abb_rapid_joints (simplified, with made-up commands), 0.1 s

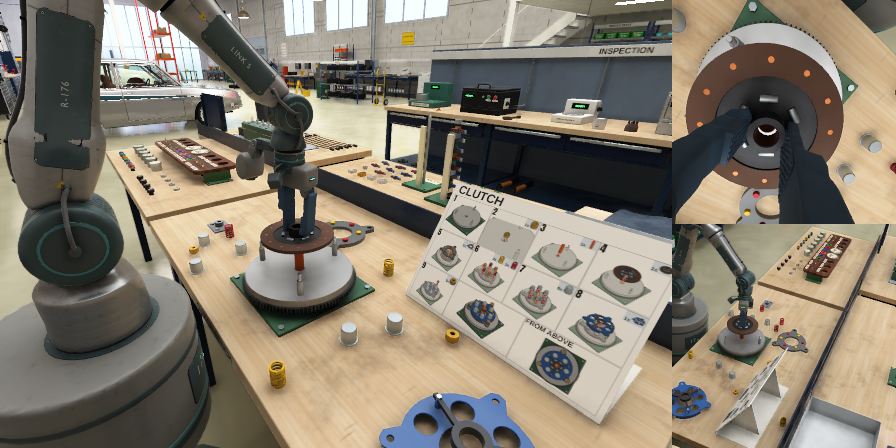R joints -18 9 127 5 45 -23, 394 130 159, -4 5 -100, -61 79 6, 35. Torso joints 130. Base. Camera 273 -587 494, 28 86 -42, 95 -31 -1
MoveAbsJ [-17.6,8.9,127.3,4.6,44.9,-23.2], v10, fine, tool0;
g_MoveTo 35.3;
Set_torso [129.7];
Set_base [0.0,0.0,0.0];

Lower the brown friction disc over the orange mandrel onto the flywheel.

MoveAbsJ [-17.6,10.8,128.6,4.8,41.6,-23.6], v100, fine, tool0;
g_MoveTo 0.3;
Set_base [0.2,0.2,0.0];
